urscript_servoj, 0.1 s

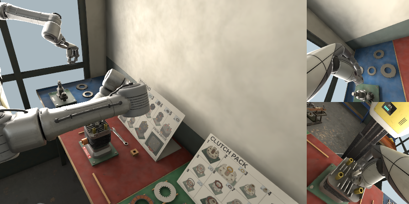R joints 92 28 -98 83 -48 85 55, 460 12 1048, 0 1 -100, -99 -11 0, 8, tips 16 34 134, 16 68 135, 7 47 76, -11 43 70. L joints 87 105 -84 122 -110 69 -107, 504 439 1169, 0 0 -100, -87 -50 0, 0, tips 19 -44 122, 20 -57 124, 7 -47 74, -11 -45 65. Torso joints 823. Base. Camera 155 -748 1757, 53 62 -58, 80 -59 11
servoj([1.6020, 0.4895, -1.7166, 1.4428, -0.8461, 1.4847, 0.9532]) # right
rq_move(236) # right
set_thumb([0.016, 0.034, 0.134]) # right
set_index([0.016, 0.068, 0.135]) # right
set_middle([0.007, 0.047, 0.076]) # right
set_ring([-0.011, 0.043, 0.070]) # right
servoj([1.5158, 1.8263, -1.4577, 2.1287, -1.9178, 1.2034, -1.8646]) # left
rq_move(255) # left
set_thumb([0.019, -0.044, 0.122]) # left
set_index([0.020, -0.057, 0.124]) # left
set_middle([0.007, -0.047, 0.074]) # left
set_ring([-0.011, -0.045, 0.065]) # left
set_torso([0.823])
set_base([0.000, 0.000, 0.0000])

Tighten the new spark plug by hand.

servoj([1.6799, 0.3862, -1.7478, 1.4116, -0.9613, 1.6535, 0.6169]) # right
set_thumb([0.015, 0.033, 0.134]) # right
set_index([0.016, 0.067, 0.135]) # right
set_middle([0.007, 0.047, 0.078]) # right
set_ring([-0.011, 0.043, 0.071]) # right
servoj([1.5222, 1.8291, -1.4531, 2.1267, -1.9081, 1.2095, -1.8725]) # left
set_thumb([0.019, -0.046, 0.121]) # left
set_index([0.020, -0.055, 0.123]) # left
set_ring([-0.010, -0.045, 0.066]) # left
set_torso([0.819])
set_base([0.000, 0.000, 0.0001])
